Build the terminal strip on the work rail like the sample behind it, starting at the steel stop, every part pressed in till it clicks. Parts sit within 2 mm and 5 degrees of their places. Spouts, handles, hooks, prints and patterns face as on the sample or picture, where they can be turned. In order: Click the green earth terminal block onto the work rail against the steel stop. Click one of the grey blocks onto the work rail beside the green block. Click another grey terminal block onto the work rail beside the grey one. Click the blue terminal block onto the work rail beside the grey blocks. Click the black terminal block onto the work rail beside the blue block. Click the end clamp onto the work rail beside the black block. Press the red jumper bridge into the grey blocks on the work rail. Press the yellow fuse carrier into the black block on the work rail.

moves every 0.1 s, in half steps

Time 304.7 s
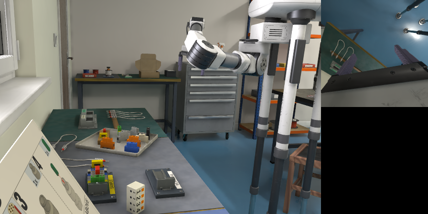C513 R539536618495599514591510459110e538509524

hold
B500497500
B499489500
B498479500
B497471500
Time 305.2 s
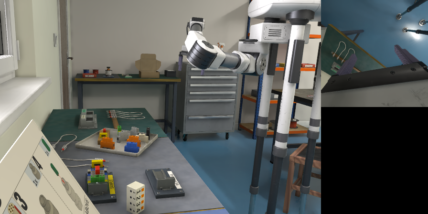C513 R540536623496599515591510459110e539509528

B497467500
B497468500
B497474500
B498483500
hold
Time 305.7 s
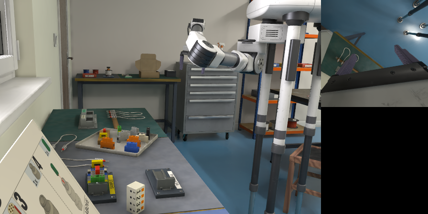C513 R542536636495599514591510459110e541509542

hold
hold
hold
hold
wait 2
R500502500
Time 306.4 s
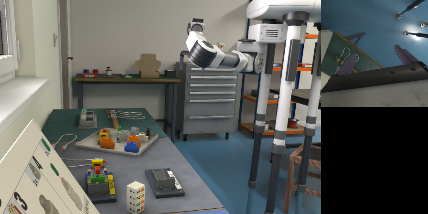C513 R542536636495599514591510459110e541509542

R500512500e500512500
R500530500e500530500
R500546500e500544500
R500552500e502548499
R500552500e502548499
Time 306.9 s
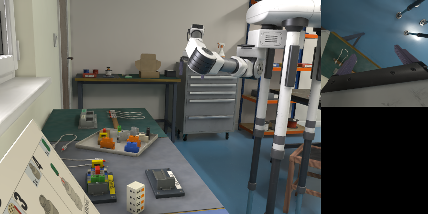C513 R542545636496599514591510459110e541517542

R500546500e500546500
R498530501e500536503
R500512500e498520504
Re500504503
hold
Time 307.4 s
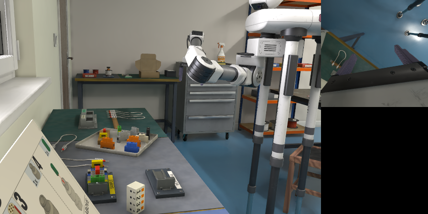C513 R542551636495599514591510459110e541524543

R500502500
hold
hold
R490502500503492500500
R467504499507474502500
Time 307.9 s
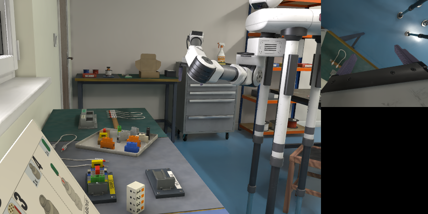C513 R540551636495599515592511462110e541524542

R435504496512452503500e524500472
R402506488519430506500e539494462
R370508468526412508500e553496451
R344510443529396513500e565496443
R327512409535386517500e576494442
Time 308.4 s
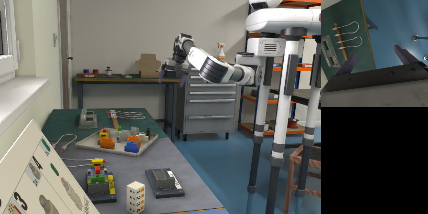C513 R510554627473594523592518535110e552523533

R321512371537382523500e585496443
R328512333536384526500e594498442
R347512305534390530500e593494452
R375510289531398532500e593496457
R408508290526412533500e588498465
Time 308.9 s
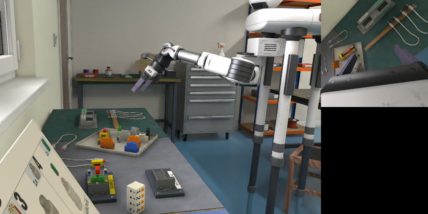C513 R473557581437578504519510598110e574523520

R437506306520428530500e577496473
R462504337514444527500e563498481
R480502378510460520500e549498486
R492502424507476512500e530498493
R498500467502488506500
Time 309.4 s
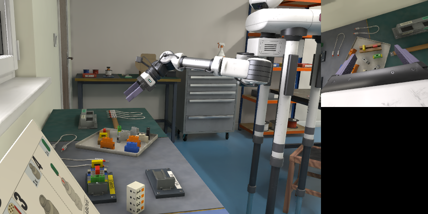C513 R466559549427566485480500598110e589522515

hold
R500500500
hold
R500502500500500500460
R497512500500500500460
R494526499500500500460
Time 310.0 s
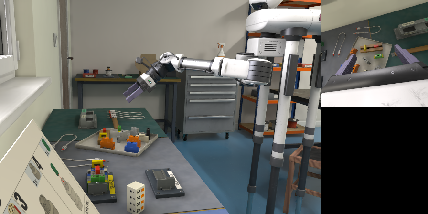C513 R466560549427566484479500598106e589522515

R492542499
R492554499502500499460
R490558497500500500464
R490560497
R490556497
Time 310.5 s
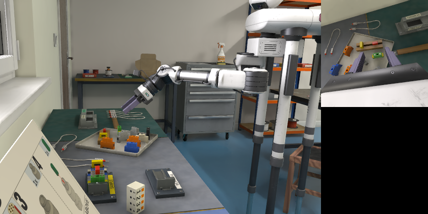C513 R464574548427566484479500598051e587531515

R490548497
R494538499
R496528501
R497518500e497502500
R499510498e498498501
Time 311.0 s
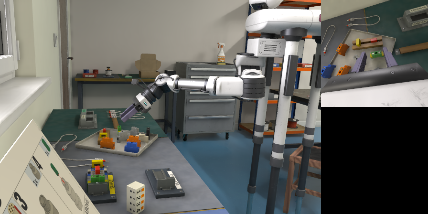C513 R462582548427566484479500598048e585536515

R499504498
hold
hold
hold
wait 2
R497512500500502497500
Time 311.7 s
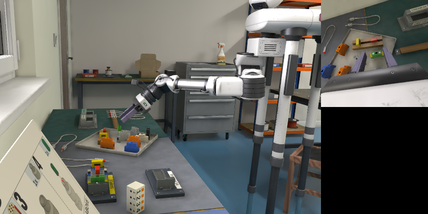C513 R462582548427566484479500598048e585536515

R493526500
R490536500
R491538501
R493530500499500498500
R496522501
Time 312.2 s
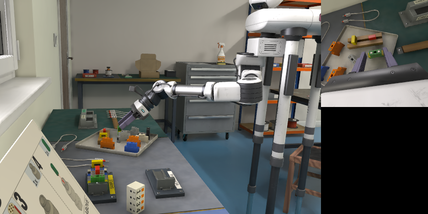C513 R460590548428567485480501598048e583540516

R497514500
hold
R502502499
hold
R500502500500500500473
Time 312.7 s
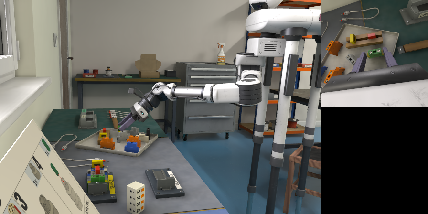C513 R460592548428568485480501598048e583542516

hold
hold
hold
hold
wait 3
R500482500
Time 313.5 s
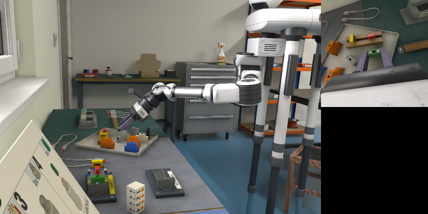C513 R460592548428567485480501598034e583542516

R502462499
R507440485500494500500e511462495
R514434468500486500500e515456494
R520450443500474500500e520470493
R526478424500466500500e522490493
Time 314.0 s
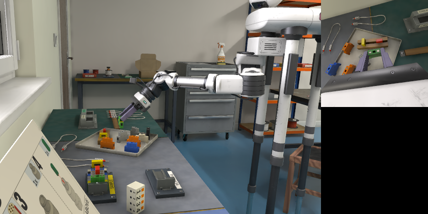C513 R463579542430568478471501596034e585534515

R529496412500462500500e527496493
R532500412500462500500
R535500412500462500500
R533498414500462500500
R533500414500462500500
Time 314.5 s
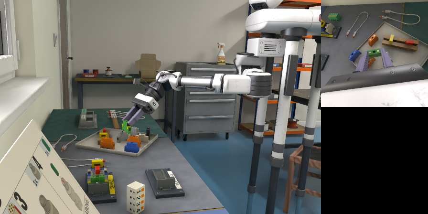C513 R471579520441568456441501581034e591534514

R533500414500460500500
R533502414500460500500
R535502415500462500500
R535500415499462498500e500494500
R535500415499462498500e500492500
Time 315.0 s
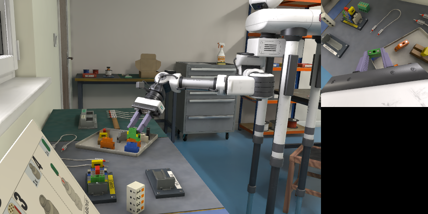C513 R480579498459567439417501557034e592534514

R536500417500462500500e496496501
R536502417500462500500e496502501
R534500418500462500500e491502501
R535500420500462500500e485500503
R537500418500460500500
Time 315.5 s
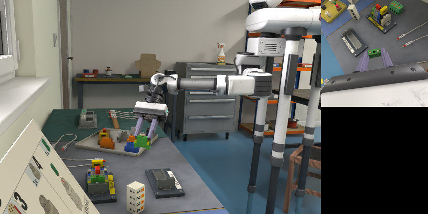C513 R489579476482567428403501526034e590534514

R537500418500462500500
R535500420500462500500
R537502421500462500500
R535504422500464500500
R533506426500468500500
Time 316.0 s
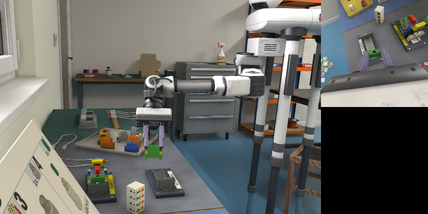C513 R499579456506567426400501492034e584535516

R528512433500474500500
R522516442500482500500
R514520455499490498500
R509518469
R504512482
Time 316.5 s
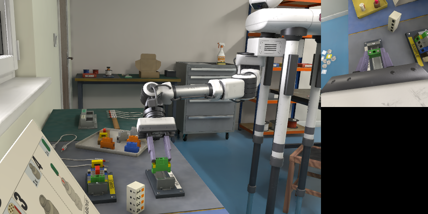C513 R504583442518567428403502478034e578537518

R503506490
hold
hold
hold
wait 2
R503504488498498501500
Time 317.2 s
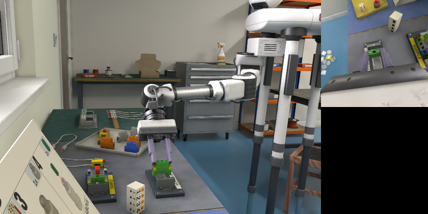C513 R505584441517567428402502478034e578537518

R505510476
R507516472498500501500
R508518477
R507516482
R503514490
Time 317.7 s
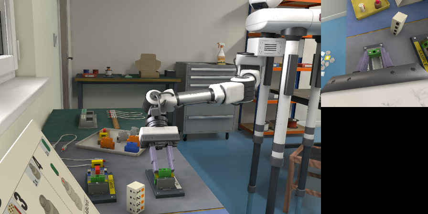C513 R506587435517566427403501478034e577539518

R500514497
R498516501
R498518501
R497522500
hold
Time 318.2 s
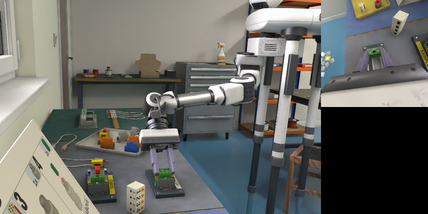C513 R507589435518565426403501477034e576540518

hold
R497514500
R497508500
R497506500
R497504500503500500512
R497502500
hold
